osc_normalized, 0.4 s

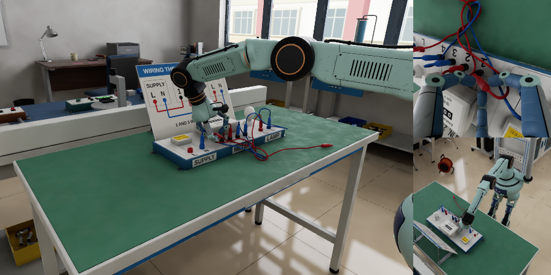R 636 -29 60, -19 -41 -89, 40 80 -46, 25, tips 0 -21 131, 18 10 131, -17 10 131. Base. Camera 27 742 423, 61 -71 -35, -76 -65 2

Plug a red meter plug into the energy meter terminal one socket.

[-0.013, -0.008, -0.008, -0.217, 0.095, 0.096, 0.66, 0.000, 0.003, 0.001, 0.001, -0.001, 0.006, -0.004, 0.000, 0.007, 0.000, 0.000, 0.000]
